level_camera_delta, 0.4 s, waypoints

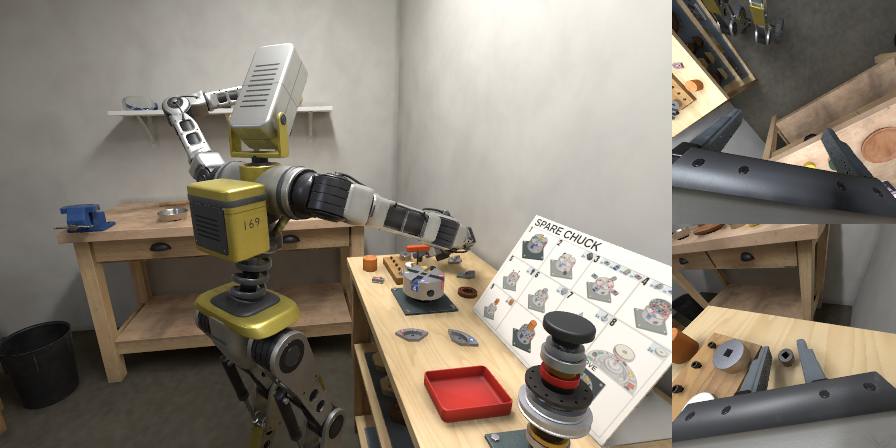R 300 479 1204, -49 53 69, 82 0 58, 36. L -257 98 1308, 0 100 0, -78 0 62, 110. Base. Camera 509, -1 28 96, 100 3 0

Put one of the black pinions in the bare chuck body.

R501500499500500500470 L500500500 B500500500
